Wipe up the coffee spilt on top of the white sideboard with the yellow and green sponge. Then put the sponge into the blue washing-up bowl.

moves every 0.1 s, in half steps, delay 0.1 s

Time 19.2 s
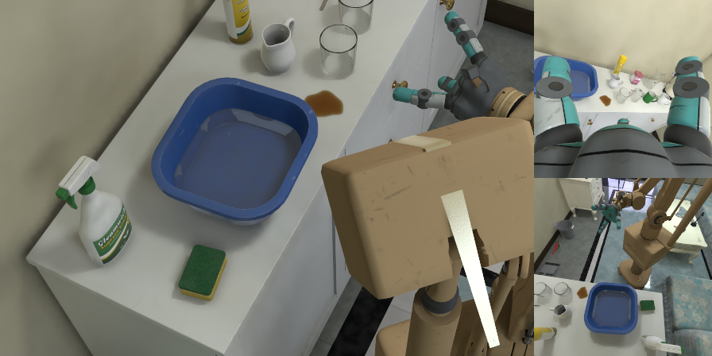C557 R543779477427507568568508573133t500420620i570540620m430540620e567710363

hold
R487508493496494498500
R464522483488484497500
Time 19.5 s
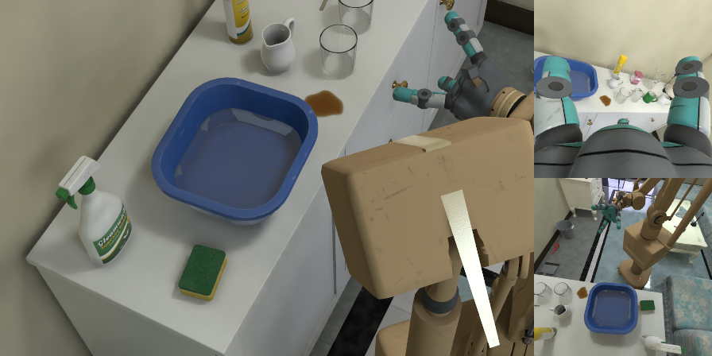C557 R543779477427507567568508573133t500420620i570540620m430540620e567710363

R445532473482474496500
R435538468477468494500
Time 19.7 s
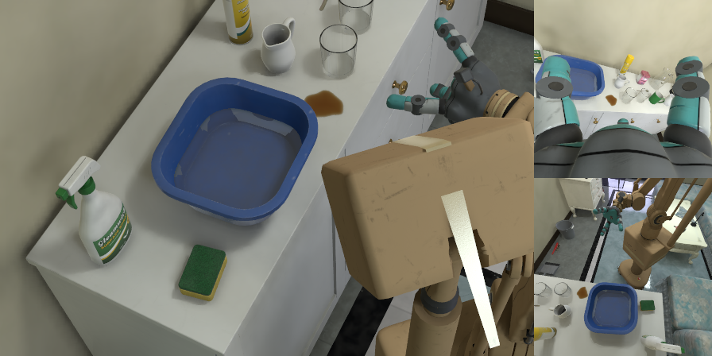C557 R539782474422512562563511577133t500420620i570540620m430540620e567710364

R431542466477468492500
R429542466475468490500
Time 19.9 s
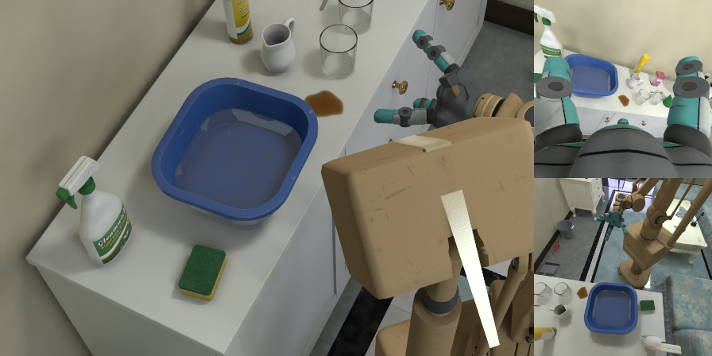C557 R532786471416518551554516583133t500420620i570540620m430540620e568710367

R429542466475468486500
R431542466475470486500
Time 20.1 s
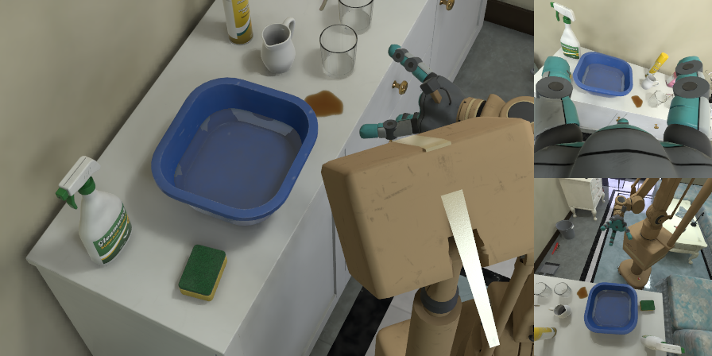C557 R524791468412525540546521586133t500420620i570540620m430540620e569709370

R428544464475470486500
R426544465474470484500
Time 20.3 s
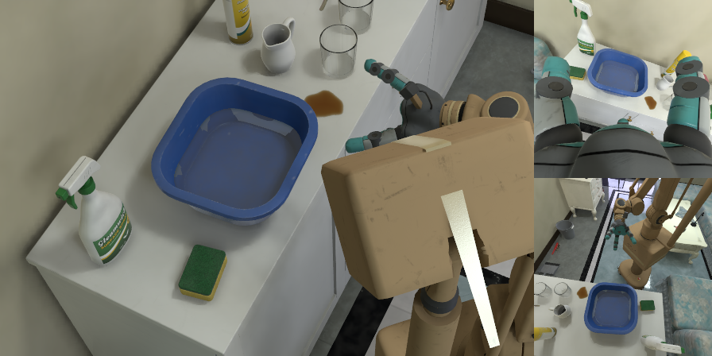C557 R517795464410532529538527589133t500420620i570540620m430540620e570709373

R426544465476472480500
R426544465476472478500
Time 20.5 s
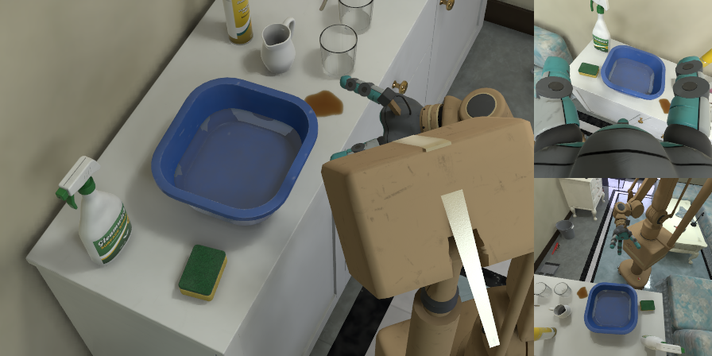C557 R509800460410540516530533589133t500420620i570540620m430540620e569709378

R426544463476474478500
R424544465478474478500
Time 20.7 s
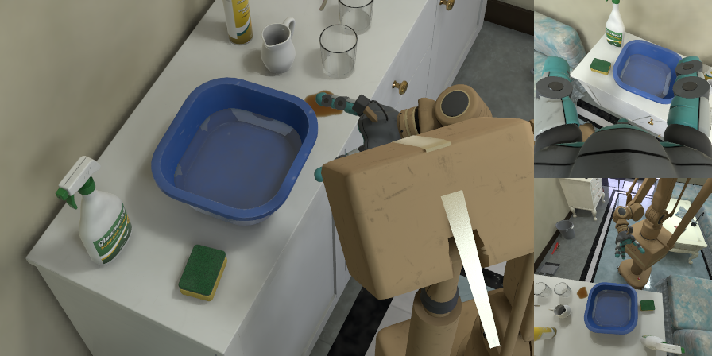C557 R502805456412547504525538589133t500420620i570540620m430540620e568710382

R422546465480476476500
R422546465479476472500
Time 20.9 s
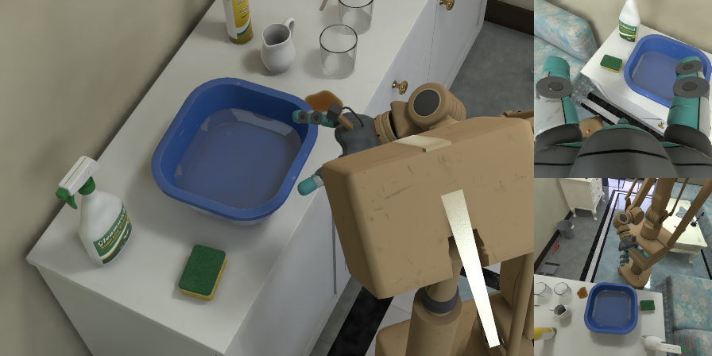C557 R494809453416554493520543588133t500420620i570540620m430540620e566710387

R420548465481478470500
R419550467483478469500
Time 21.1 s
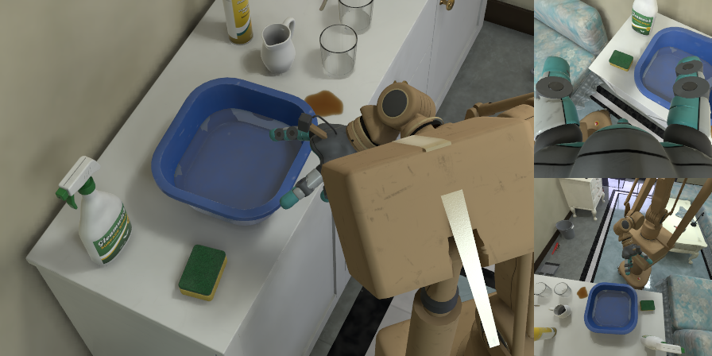C557 R486814449423562483518547587133t500420620i570540620m430540620e562711393

R417550468483480467500
R417552470485482465500
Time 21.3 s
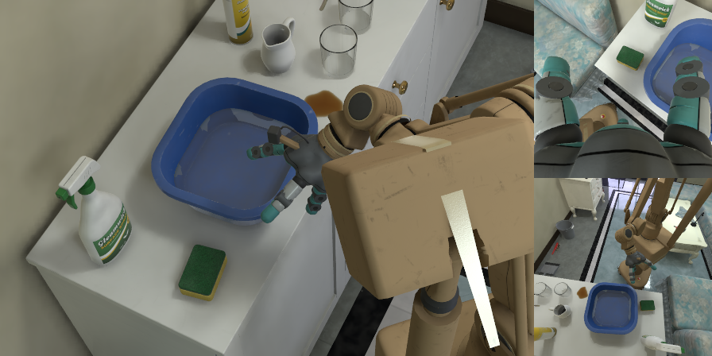C557 R477820445432568474517550585133t500420620i570540620m430540620e556713398

R417552472489484465500
R415554476493484465500
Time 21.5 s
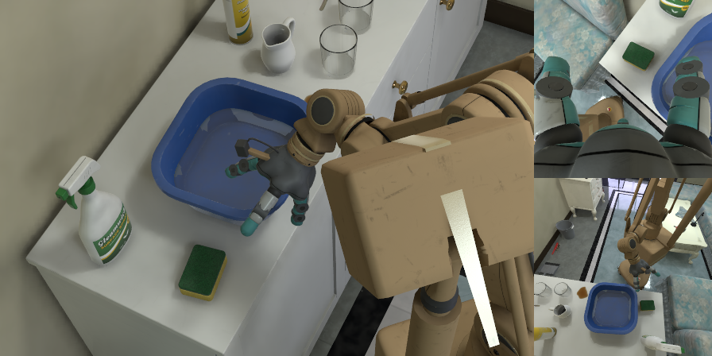C557 R469825442443575466518552584133t500420620i570540620m430540620e549716402

R414556478495484464500
R414558482497486464500
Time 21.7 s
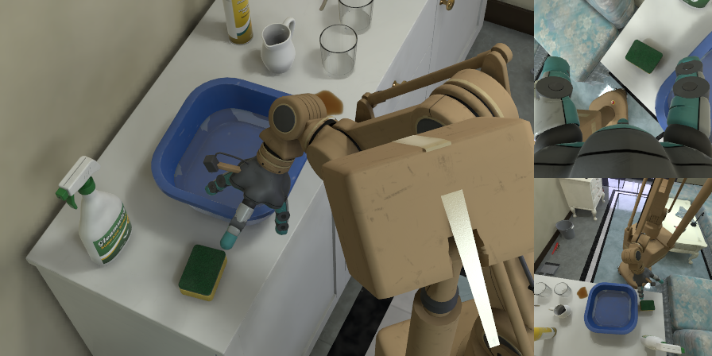C557 R460831440455581461520551583133t500420620i570540620m430540620e541719406

R418558485499488464500
R427554491503490468500
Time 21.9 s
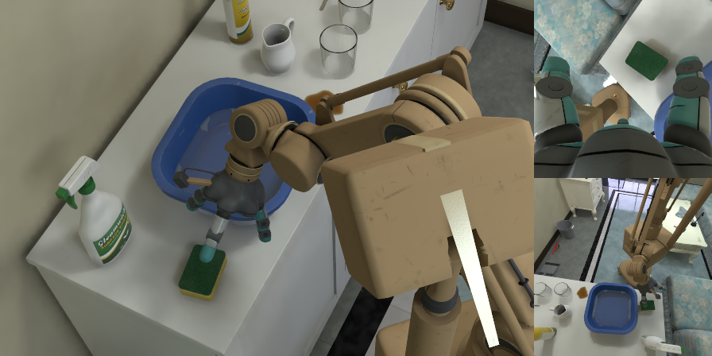C557 R451838438468585459523549584133t500420620i570540620m430540620e531725409

R439544496504492474500
R454534498502494480500
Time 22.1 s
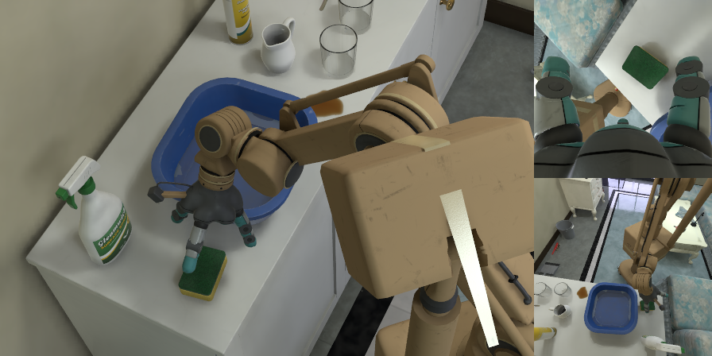C557 R444843437480589459525545585133t500420620i570540620m430540620e522731411

R472522501501498488500
R488510501
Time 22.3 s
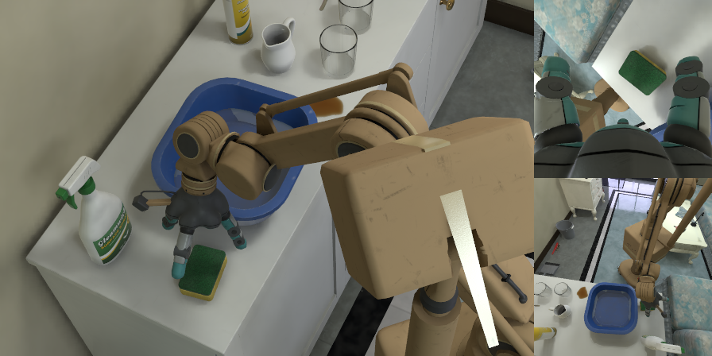C557 R439847437486590459527543586133t500420620i570540620m430540620e516736412

R498500500502500500500
hold
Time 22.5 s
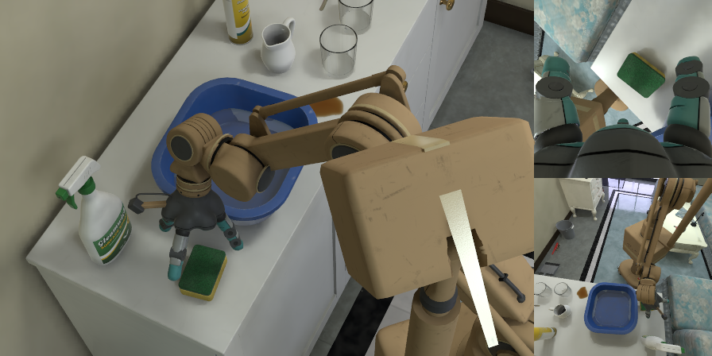C557 R438847437487590459527543586133t500420620i570540620m430540620e515738413

hold
R500516498t500504500i497498500m503498500
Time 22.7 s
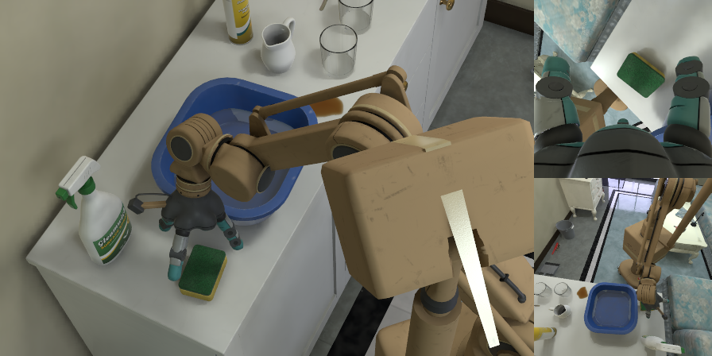C557 R438847437487591460527542586133t500420620i570540620m430540620e515738413

R499542494t500507500i494496500m506496500
R497564488t500510500i492495500m508495500
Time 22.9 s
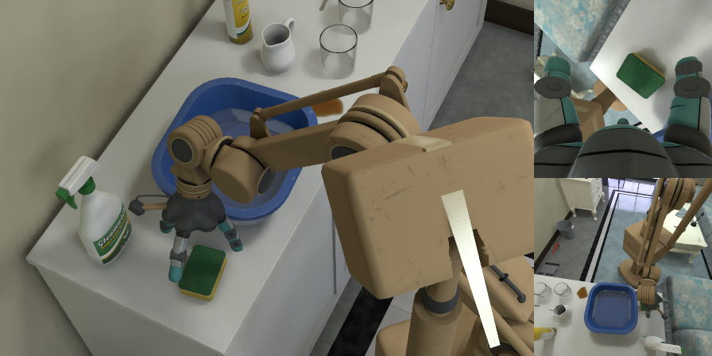C557 R438849437487591460527542586133t500422620i567539620m433539620e514738413

R497574486500502500500t500510499i491495499m509495499
R497568486t500509500i493496500m507496500
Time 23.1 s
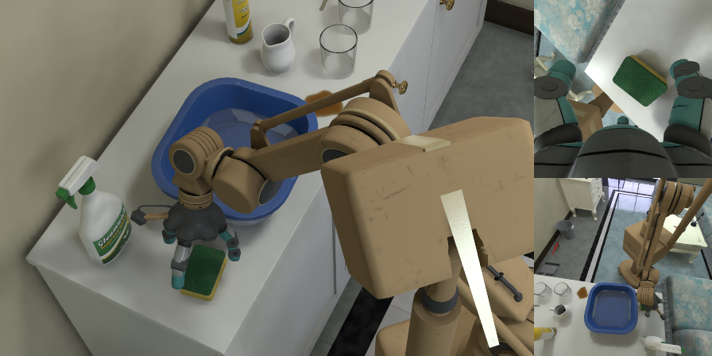C557 R438857435487591460527542586122t500428620i562536620m438536620e511741414

R497556488t500506501i492495501m508495501
R497544492t500501500i500500499m500500499
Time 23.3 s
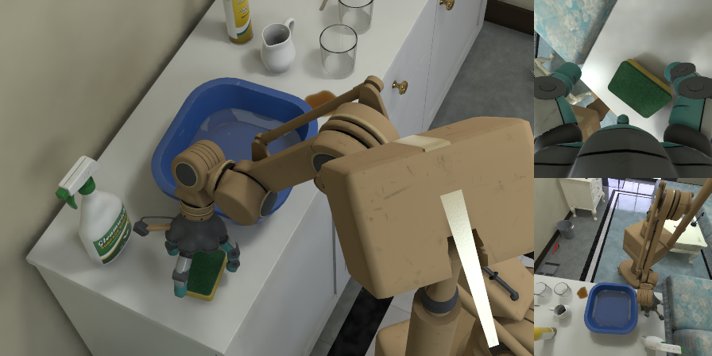C557 R438864434487591460528543586112t500434620i558533620m443533620e508746415

R499532494t500502499i499499499m501499499
R500518496t500506500i493496500m507496500
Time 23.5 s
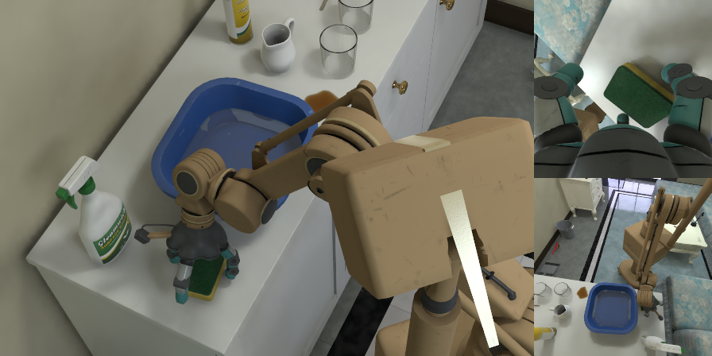C557 R437868433487591460528542586109t500435620i556532620m444532620e506749416

Rt500516500i480488499m520488499
Rt500503500i496498500m504498500
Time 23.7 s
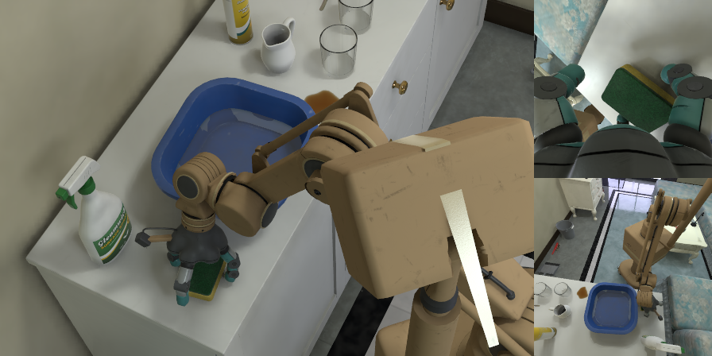C557 R437870433487591460528542586101t500439620i552530620m448530620e505750417

Rt500495500i506503500m494503500
Ri510506500m490506500
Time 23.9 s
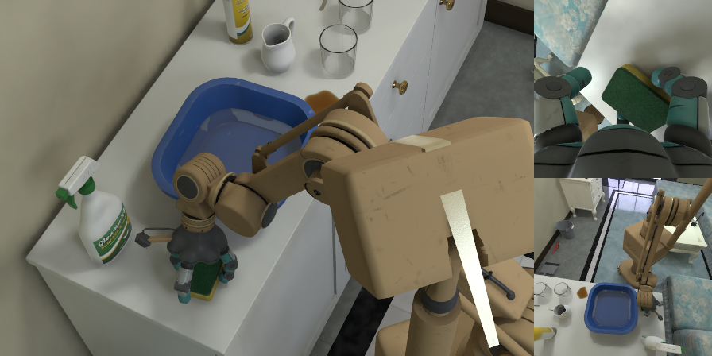C557 R437870433487591460528542586088t500444620i546527620m454527620e505751417

hold
Rt500500499i500500499m500500499
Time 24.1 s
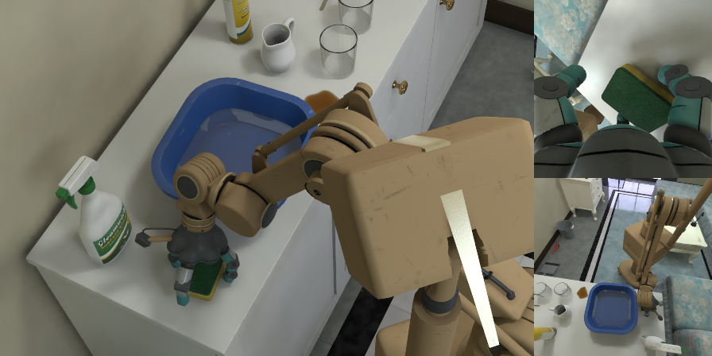C557 R437870433487591460528542586102t500438620i553530620m447530620e505751417

Rt500522500i485492500m515492500
Rt500517504i486492500m514492500
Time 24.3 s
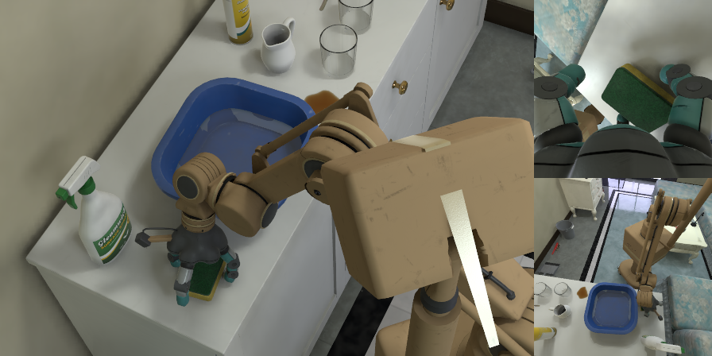C557 R437870433487591460528542586101t500439620i553530620m448530620e505751417

Rt500510506i487493500m513493500
Rt500511504i492495499m508495499
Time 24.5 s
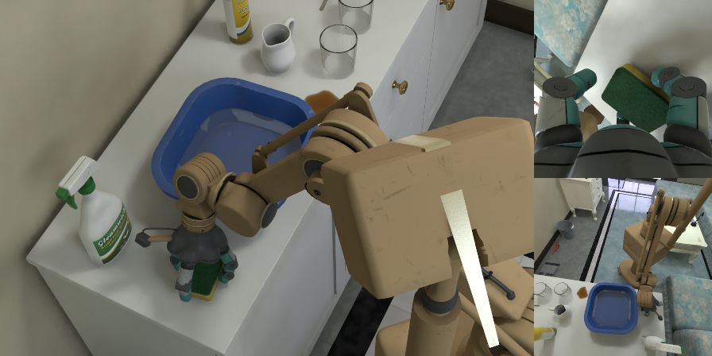C557 R437870433487591460528542586077t500453623i543525620m457525620e505751417

Rt500516501
Rt500521498
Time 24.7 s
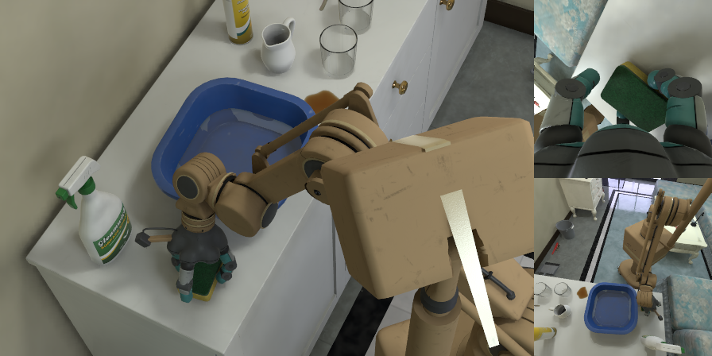C557 R437870433487591460528542586069t500457626i540523620m460523620e505751417

Rt500522495
Rt500518495
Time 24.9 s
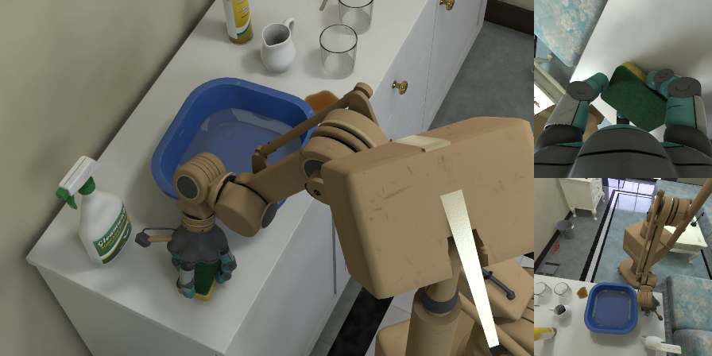C557 R437870433487591460528542586060t500469625i539523620m461522620e505751417

hold
Rt500507497
